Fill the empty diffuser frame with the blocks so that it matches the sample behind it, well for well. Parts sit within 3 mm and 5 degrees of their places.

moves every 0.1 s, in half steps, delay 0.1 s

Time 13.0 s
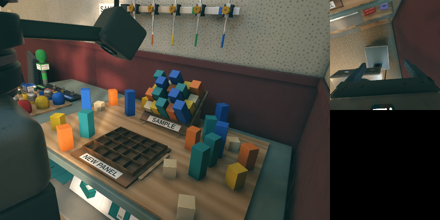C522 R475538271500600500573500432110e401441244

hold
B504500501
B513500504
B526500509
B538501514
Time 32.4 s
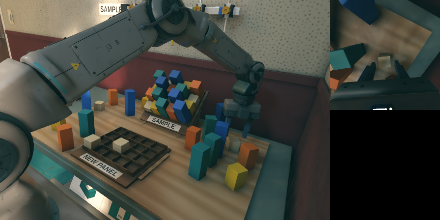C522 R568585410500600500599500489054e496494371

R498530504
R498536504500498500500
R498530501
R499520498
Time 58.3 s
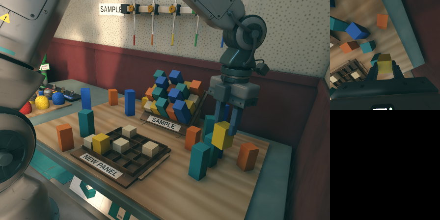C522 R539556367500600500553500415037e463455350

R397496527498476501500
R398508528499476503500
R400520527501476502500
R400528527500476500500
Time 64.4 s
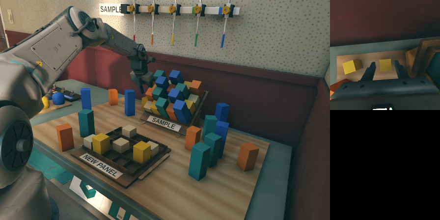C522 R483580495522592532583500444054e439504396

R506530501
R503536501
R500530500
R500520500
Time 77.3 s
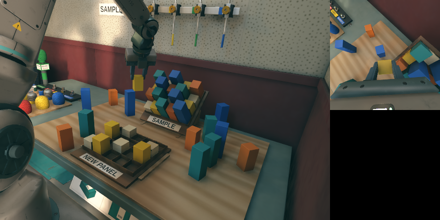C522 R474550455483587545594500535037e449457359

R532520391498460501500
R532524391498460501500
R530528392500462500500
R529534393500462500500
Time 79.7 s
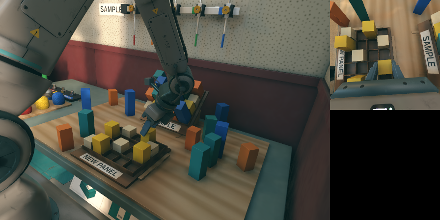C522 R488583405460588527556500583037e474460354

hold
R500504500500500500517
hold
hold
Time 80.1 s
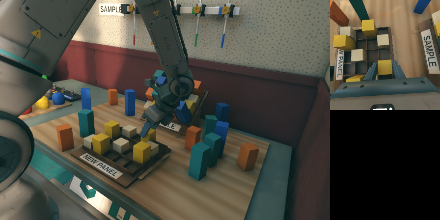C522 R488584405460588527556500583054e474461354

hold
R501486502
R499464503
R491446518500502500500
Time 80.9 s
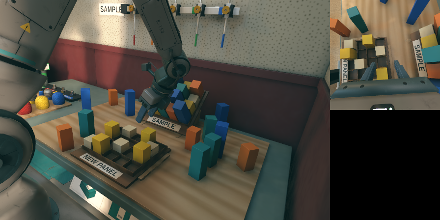C522 R484571413462588528559500581054e466456351

R452472596499514498500
R450478597499514498500
R450482597499514498500
R449486595499512498500
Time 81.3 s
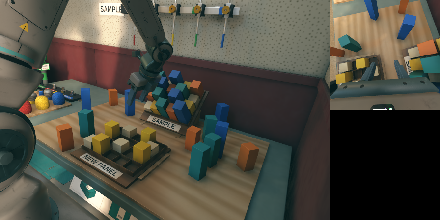C522 R474565433466589530566500575054e459457357

R449488595499512498500
R450490597499514498500
R450492597499514498500e457536551
R448496598499514498500
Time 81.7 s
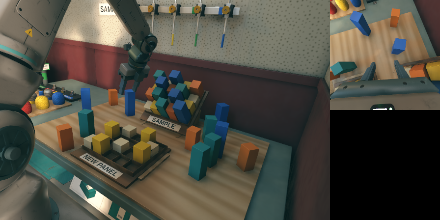C522 R463563454470590531573500569054e452463366

R448498598499514498500
R450502597499514498500
R449506595501512497500
R449510595499512496500
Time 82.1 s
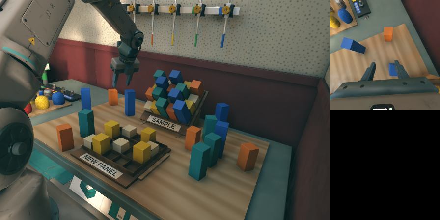C522 R452562475474591533579501561054e444473378

R449516595499514498500
R453524590499514498500
R456534581500512500500
R468538560500508500500
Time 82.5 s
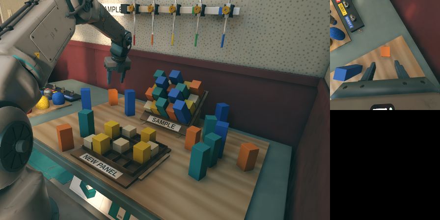C522 R441566494479592533585500553054e438491390

R482538534
R493528514
R498516504
R501506502
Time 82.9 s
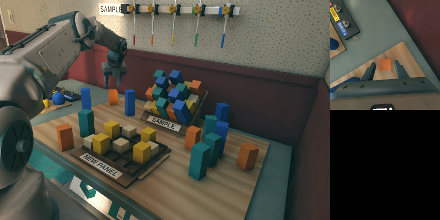C522 R436574503480592533587500550054e437506397

hold
hold
hold
R499512503500502500500
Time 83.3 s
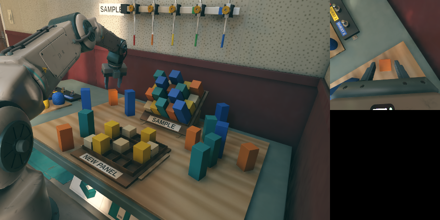C522 R437575503480592534587500550054e437507397

R499526503
R499534503
R500530500
R500518500
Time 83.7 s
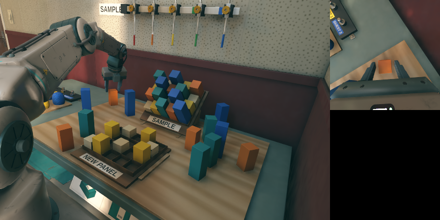C522 R436580504481592534587500549054e437509398

R500508500
hold
R502502499500500500468
hold
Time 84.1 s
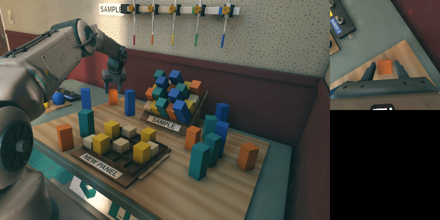C522 R436582504481592534587500549054e437510398

hold
R500500500
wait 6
R503478493
R506456484500498500500
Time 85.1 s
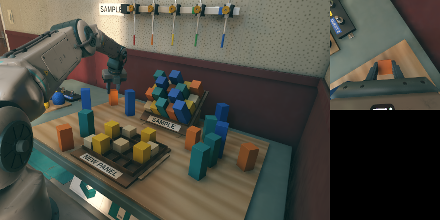C522 R436582504481592534587500549037e437510398

R515440458500494500500e490420471
R526442431500490500500
R532448413500490500500
R537458405499488498500
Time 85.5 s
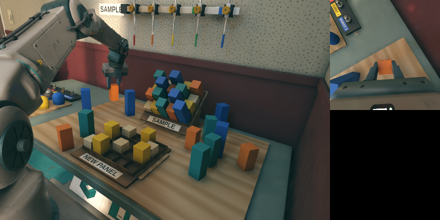C522 R439572496479592534585500553037e436495392

R536468400497486499500
R536472400497486499500
R538474399498488501500
R538478399498488501500
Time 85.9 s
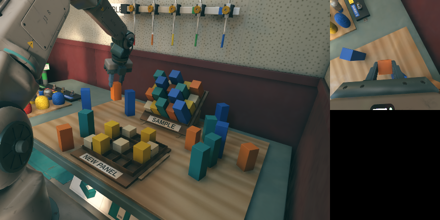C522 R447564475477592531580500560037e440474379

R538482399500486500500
R538482399499486498500e518448437
R537484398497486499500e515454437
R537486398498488501500e516458438
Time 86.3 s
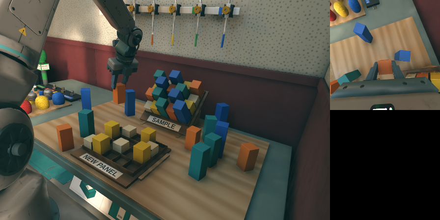C522 R455560454474592529574499568037e445461365

R539488398498488501500
R539488398498486501500
R538492399499486498500
R538494399499486498500
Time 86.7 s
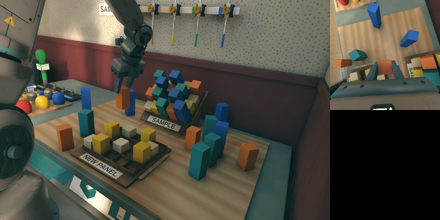C522 R463557432471592526567500574037e449452351

R537496398498486501500
R536500403498488501500
R530506416500490500500
R525512434500492500500
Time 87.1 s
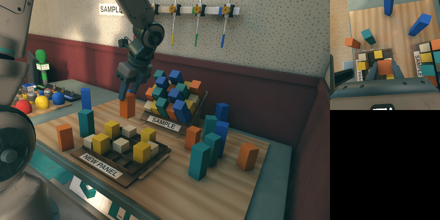C522 R470556411469592524560500580037e451447339

R516520460497494499500
R508526483
R502522496
R500512500
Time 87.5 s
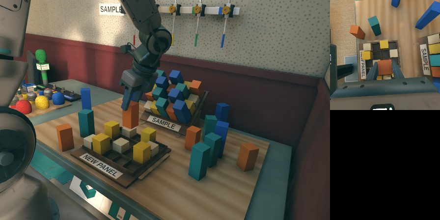C522 R474560401468592521556500583037e453446337

hold
hold
R500500500
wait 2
R499506503503500501500
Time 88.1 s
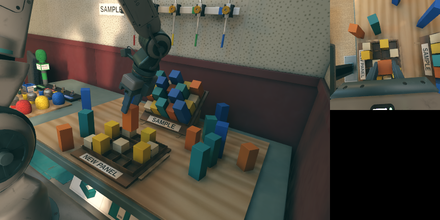C522 R474561401468592521556500583037e454447338

R499514506
R499526503
R498536501
R500550500502502499500
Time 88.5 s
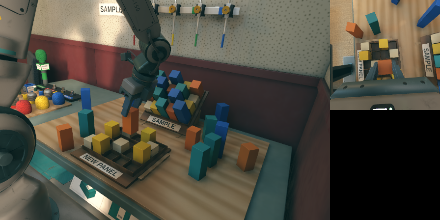C522 R474567402468592522556499583037e455448341

R500556500e514520539
R500548500500500500500
R500536500
R500526500
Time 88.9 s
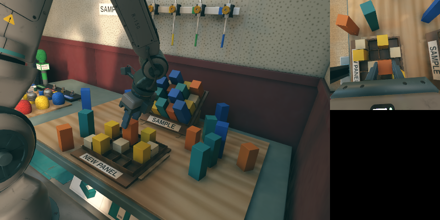C522 R474576402468592523556499583037e458451347

R502522499
R500514500
hold
hold
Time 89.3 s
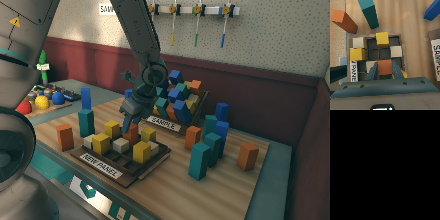C522 R474579402468592523556499583037e460453349

R500504500500500500517
hold
hold
hold
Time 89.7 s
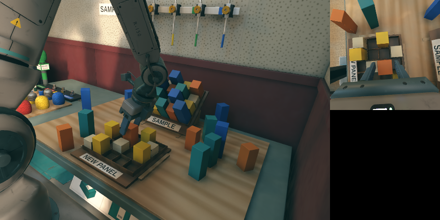C522 R474580402468592523556499583054e460453350

R500486500
R502466499
R518448498499504498500
R546440490497510495500
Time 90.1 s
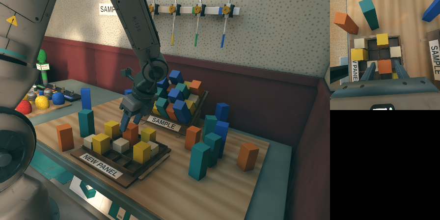C522 R474575402468592523556499583054e459452348

R575446485493514493500
R592456483493516493500
R601470482492518491500
R606478478490520490500
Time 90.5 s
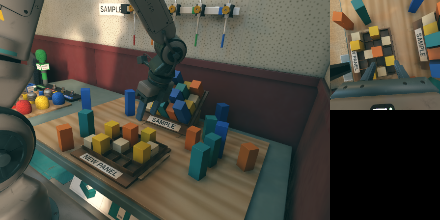C522 R490565399475594522565499576054e458449342

R606484478490522490500e518512516
R607488480492522491500e523516523
R607492480490520492500e528520527
R608496477489520491500e534524528
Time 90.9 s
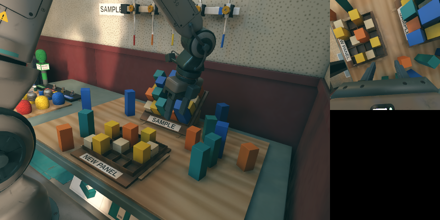C522 R513562395484597519576500565054e462451344

R606500478489520491500e537528530
R606502478490520492500e541532532
R606506478490520492500
R606510478488520493500
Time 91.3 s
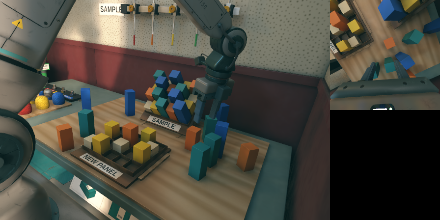C522 R536562390492599512585500553054e470457351

R605516477488522493500
R603522478488520493500
R596530481488518493500
R582540482491516494500e552562530
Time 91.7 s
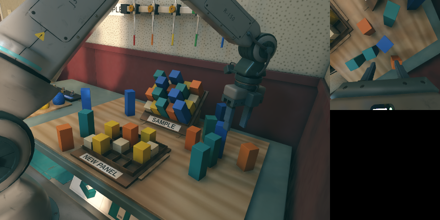C522 R558565385498600504592501540054e482467357

R560544488495512496500
R532542493496506498500
R513530498
R503518501
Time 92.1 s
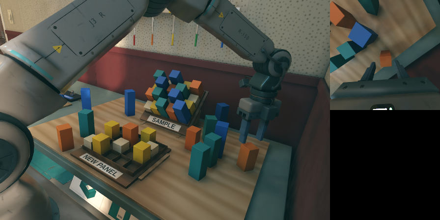C522 R569574383500600500594500534054e491478362

R500506500
hold
hold
hold
R502512499
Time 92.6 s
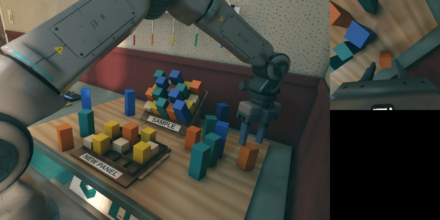C522 R569576383500600500594500534054e492480363

R503526501
R501532502
R500528500
R500518500
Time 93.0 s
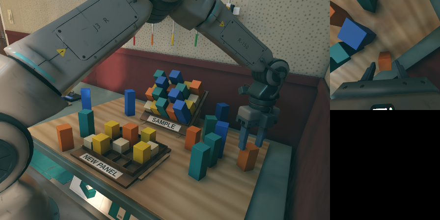C522 R569580383500600500594500533054e493482363

R500508500
hold
R500500500500502500468
R500500500
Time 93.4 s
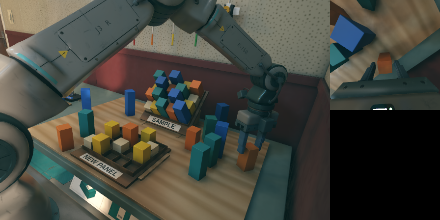C522 R569583383500600500594500534054e494483364

R500500500500500500500
hold
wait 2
R500476500
R499448498
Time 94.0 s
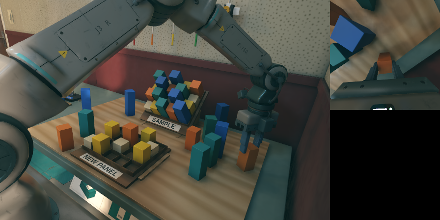C522 R569583383500600500594500533037e494483364

R497416499
R490402500500502500500e469460487
R467402498500510500500
R441412495500516500500
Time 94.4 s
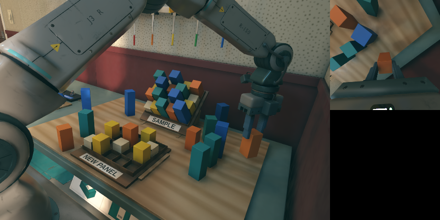C522 R569567383500600500595500533037e489476361

R418432493500522500500
R403452493501526502500
R395468494499530503500
R391478492498530501500e413450472
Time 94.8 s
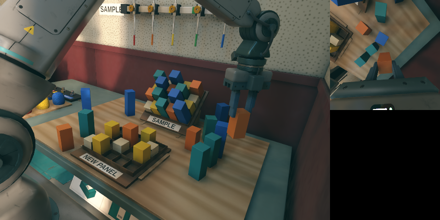C522 R553552382501600501598499518037e474462356

R388486492498530501500e415454468
R389492493501530502500e423458458
R391498492501532502500
R389502493498532501500
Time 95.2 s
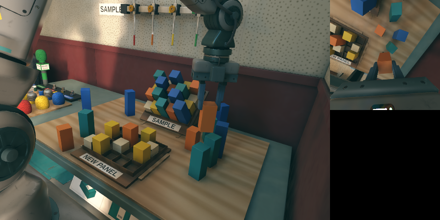C522 R529549381500600500600500496037e456452348

R389506493498530501500
R389508493500530500500
R391512492501530502500
R389516493501530502500
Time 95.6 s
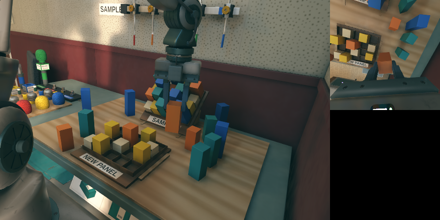C522 R506550379501600500596499473037e444445335

R392520494499530503500
R396522493498530501500
R409526494500526500500
R427528496501522502500
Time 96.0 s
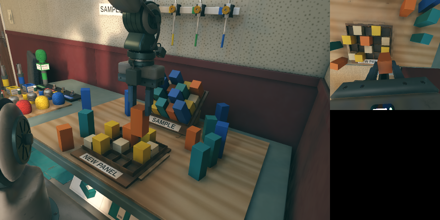C522 R483554377500600500588500453037e442441320

R456530499501514502500
R480532499
R494524499
R500512500
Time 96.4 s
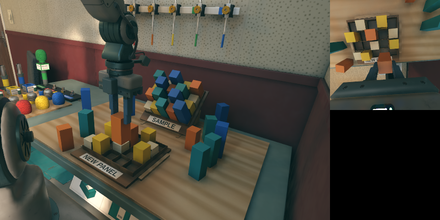C522 R472560377500600500583500444037e441441320

hold
hold
hold
R500520500
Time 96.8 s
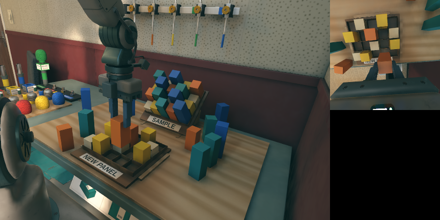C522 R472562377500600500583500444037e440442322

R503544501e476512557
R501558502
R501558502
R502546499
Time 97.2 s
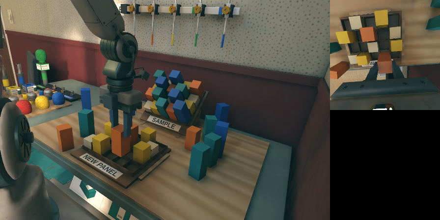C522 R472571377500600500583500444037e437444332

R502534499
R500526500
R500522500
R500512500
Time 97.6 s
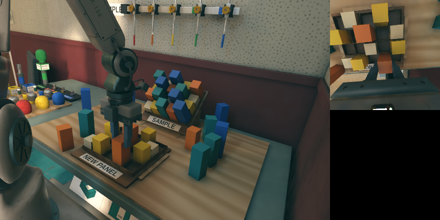C522 R472579377500600500583500444037e437447341

hold
hold
R500500500500500500517
hold
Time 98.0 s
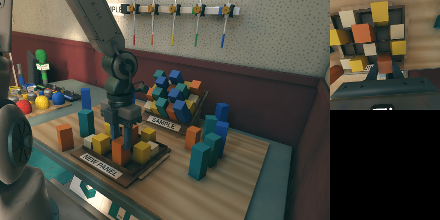C522 R472580377500600500583500444042e437448342

hold
hold
R500496500
R500478500
R494460502500502500500
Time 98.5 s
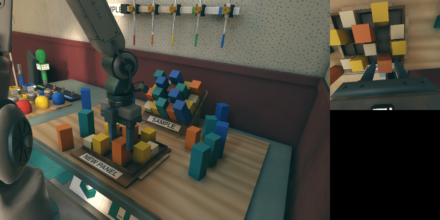C522 R472579377500600500583500444054e437448342

R471454510500506500500
R444458521500508500500
R420472532500512500500
R408484539498514501500
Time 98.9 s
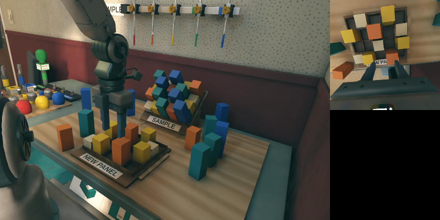C522 R464570380500600501580500440054e435444332

R402496540498516501500
R402502540500516500500e452508511
R402508538501516502500
R403510539501514502500
